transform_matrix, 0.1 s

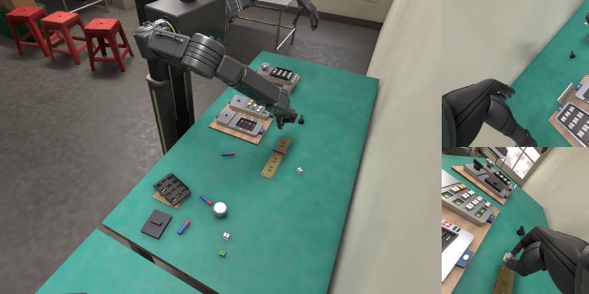R 506 5 67, 0 0 -100, 7 100 0, 1, tips 13 30 104, 13 49 105, 6 37 54, -8 34 48, -18 34 44. L 328 465 264, 0 0 -100, -100 0 0, 81, tips 13 10 103, 18 -89 104, 3 -90 105, -11 -90 102, -24 -88 86. Base. Camera 811 -768 763, -43 55 -72, 79 62 0
right matrix: -0.998 0.069 0.000 0.506 0.069 0.998 0.001 0.005 0.000 0.001 -1.000 0.067; gripper: 0.001; thumb: 0.013 0.030 0.104; index: 0.013 0.049 0.105; middle: 0.006 0.037 0.054; ring: -0.008 0.034 0.048; little: -0.018 0.034 0.044
left matrix: 0.000 -1.000 -0.002 0.328 -1.000 0.000 -0.002 0.465 0.002 0.002 -1.000 0.264; gripper: 0.081; thumb: 0.013 0.010 0.103; index: 0.018 -0.089 0.104; middle: 0.003 -0.090 0.105; ring: -0.011 -0.090 0.102; little: -0.024 -0.088 0.086
base: 0.000 0.000 0.000

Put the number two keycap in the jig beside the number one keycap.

right matrix: -0.959 0.283 0.002 0.475 0.283 0.959 0.011 0.026 0.001 0.011 -1.000 0.072; gripper: 0.000; thumb: 0.014 0.041 0.100; index: 0.015 0.039 0.101; middle: 0.006 0.038 0.053; ring: -0.009 0.035 0.048
